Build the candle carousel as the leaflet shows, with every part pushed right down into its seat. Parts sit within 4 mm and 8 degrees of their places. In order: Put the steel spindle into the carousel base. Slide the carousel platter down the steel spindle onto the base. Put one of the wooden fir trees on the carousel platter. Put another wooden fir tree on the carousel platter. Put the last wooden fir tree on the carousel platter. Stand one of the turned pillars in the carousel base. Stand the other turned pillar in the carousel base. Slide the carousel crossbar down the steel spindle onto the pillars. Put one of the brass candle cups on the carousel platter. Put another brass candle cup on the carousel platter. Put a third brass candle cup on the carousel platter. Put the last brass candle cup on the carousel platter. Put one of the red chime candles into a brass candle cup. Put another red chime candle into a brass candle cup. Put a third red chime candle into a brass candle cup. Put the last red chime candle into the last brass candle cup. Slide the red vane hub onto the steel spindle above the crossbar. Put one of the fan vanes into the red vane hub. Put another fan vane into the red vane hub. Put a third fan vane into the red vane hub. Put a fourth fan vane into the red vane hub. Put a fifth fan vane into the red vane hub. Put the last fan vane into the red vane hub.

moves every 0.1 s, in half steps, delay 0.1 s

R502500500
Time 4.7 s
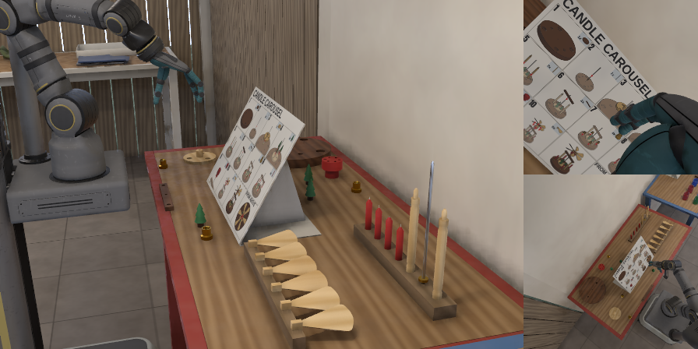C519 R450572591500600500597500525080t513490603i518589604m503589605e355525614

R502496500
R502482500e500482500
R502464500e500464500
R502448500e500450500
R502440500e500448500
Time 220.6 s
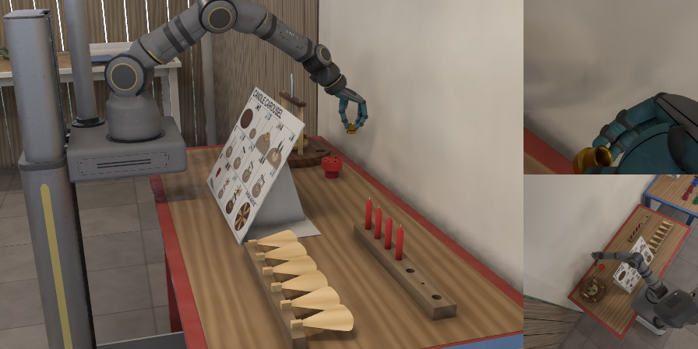C519 R561606658501600500598499518012t513525604i521551606m506550605e472525617

R478474543502454502500
R476478544500456502500
R474482548500456500500
R472488550500456500500
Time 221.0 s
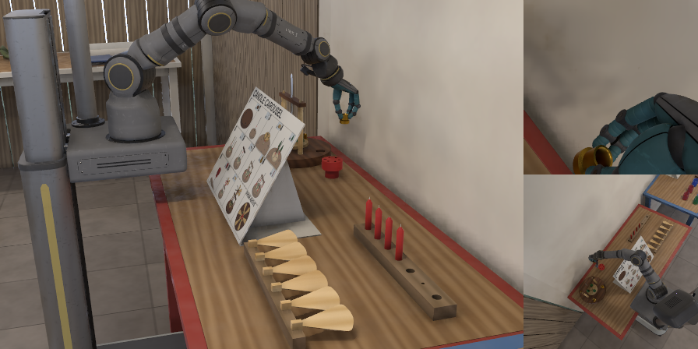C519 R556601666500600500589500545012t513525604i521551606m506550605e473527611

R472494550502456500500
R473502552502456500500
R475508552502456500500t504520493i497486495m499494497
R477514556500456500500
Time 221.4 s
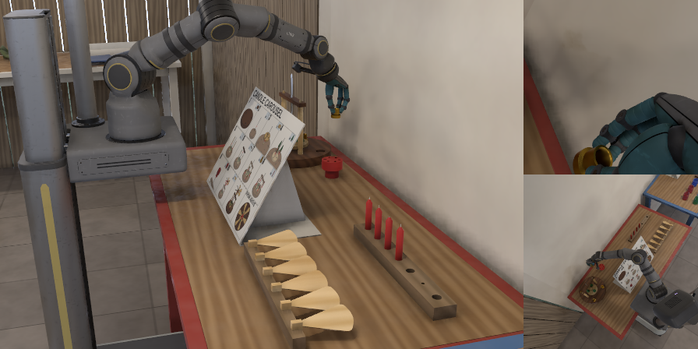C519 R551601676500600500573500568012t513525604i521551606m506550605e476532609

R477520556500456502500
R479528557500456502500
R479532557502456500500
R480538559502458500500
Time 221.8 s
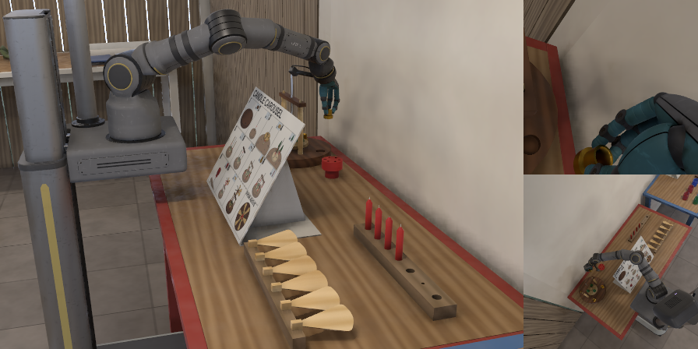C519 R547605686500600500551500586011t514526604i522551606m505549605e480542611

R481542555502462500500
R486538544500470500500
R492528527500480500500
R496514513
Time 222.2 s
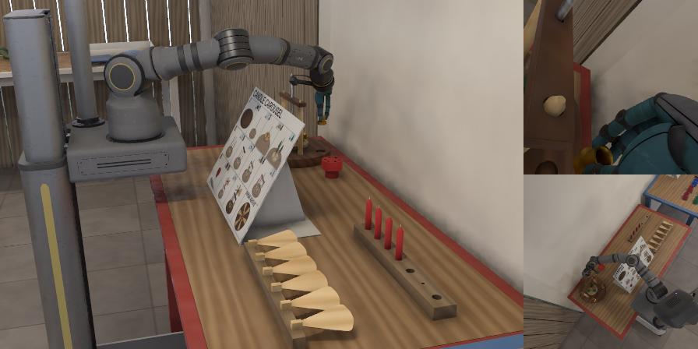C519 R544612696500600500530500595011t514526604i522551606m505549605e483551618

hold
R500500500
hold
Rt501519493i496486494
R500498498
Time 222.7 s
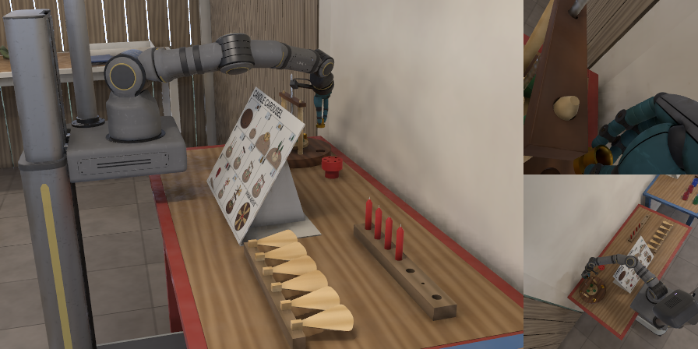C519 R544614697500600500528500596011t514526604i522551606m505549605e483552618

Re501508496
hold
hold
Re499490504
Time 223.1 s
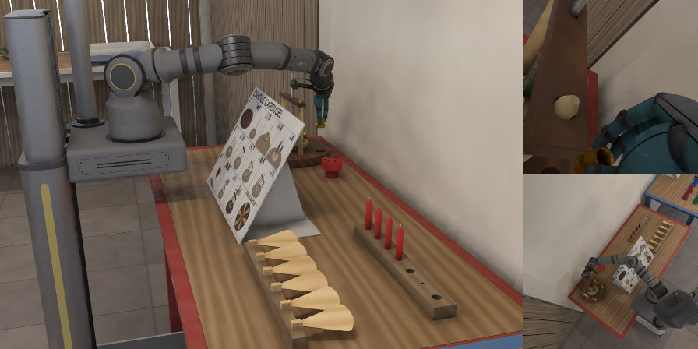C519 R544614696500600500528500596011t513526604i521551605m505550605e483553618

Re496472515
Re491458521
Re490454530
R500498500e488458534
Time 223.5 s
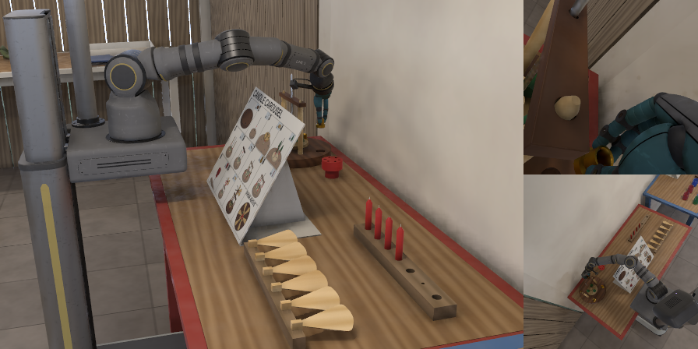C519 R544614697500600500528500596011t513526604i521551605m505550605e482547621

Re487462536
Re487468536
Re485470538
Re485474540
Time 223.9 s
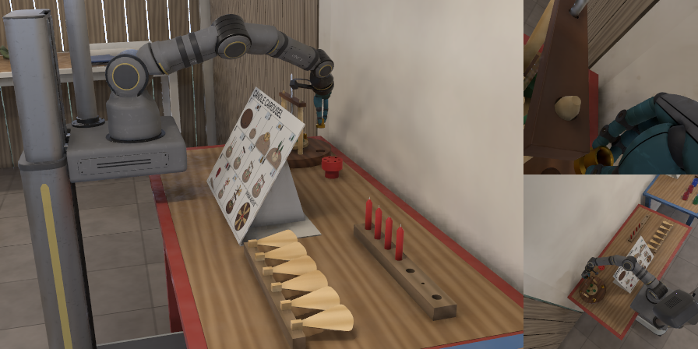C519 R544614697500600500528500596011t513526604i521551605m505550605e479540628

Re484478543
R500498498e484482543
Re484486543
hold
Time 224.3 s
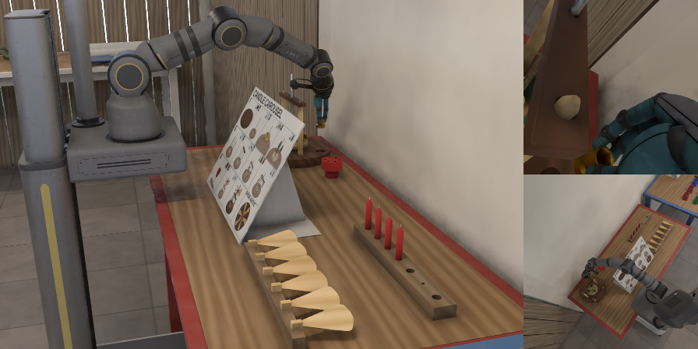C519 R544614696500600500528500596011t513526604i521551605m505550605e476537635

R500498500
hold
hold
R500508498
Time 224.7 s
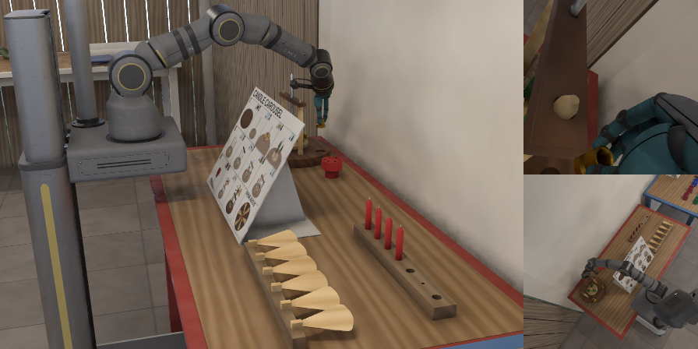C519 R544614697500600500528500596011t513526604i521551605m505550605e476536637

R500522498
R500540498
R500554500
R500562500
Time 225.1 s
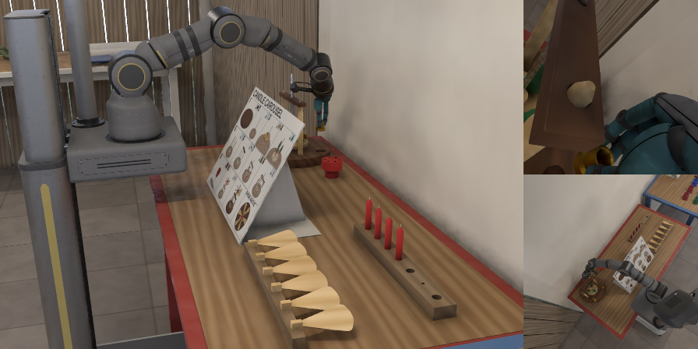C519 R544619697500600500528500596011t513526604i521551605m505550605e477540637

R500562498
R500552498i496485494m501494498
R500536498
R500520498
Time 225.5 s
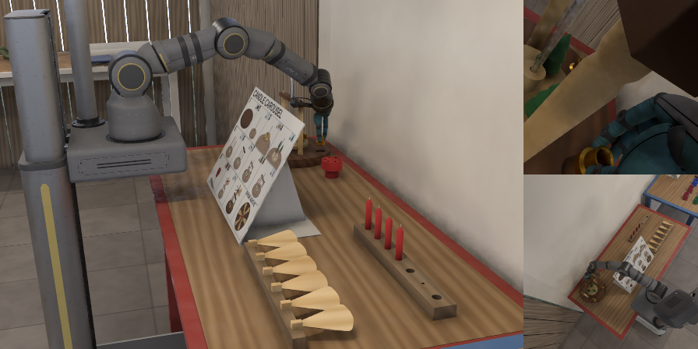C519 R544629697499600500528500596012t513526604i520551606m505550605e479546637

hold
hold
hold
R500498500
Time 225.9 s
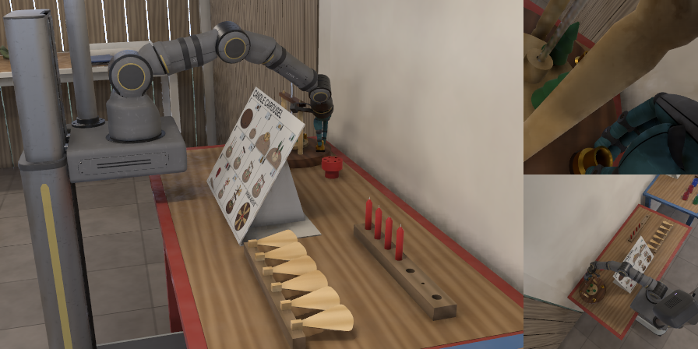C519 R544631697500600500528500596012t513525604i519551606m506550605e479547637

hold
R500500500502500498500
R500502500503500496500
R500502500505500495500
R500504500503500496500
R500504500
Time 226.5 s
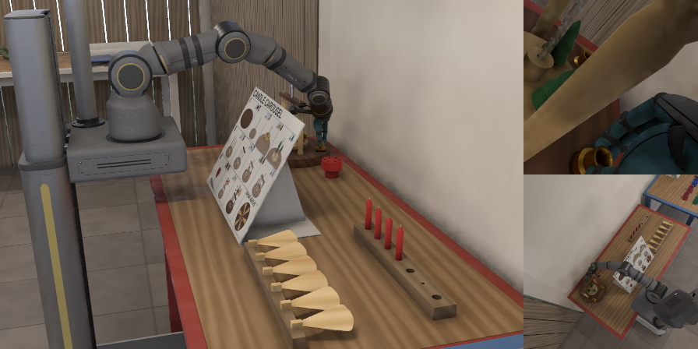C519 R544632697502600503528497596012t513525604i519551606m506550605e479547636

R500506500
R500506500
R500506500
R500506498
